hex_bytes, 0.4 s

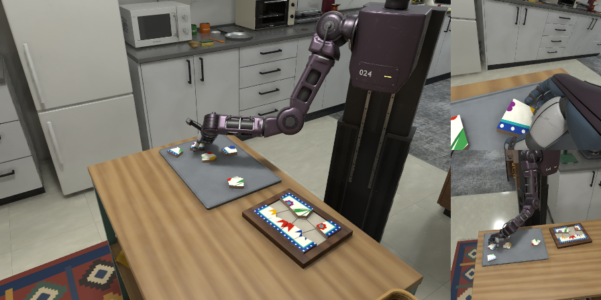R -120 659 1182, -47 87 13, 27 0 96, 37, tips 12 5 104, 12 73 105, 5 36 62, -8 34 55, -18 33 50. Base. Camera 683, -1 50 87, 100 2 0

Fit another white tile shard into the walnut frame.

800800800800800800D9580A85D7F88077897F88008007E58008007F2800800800800800800
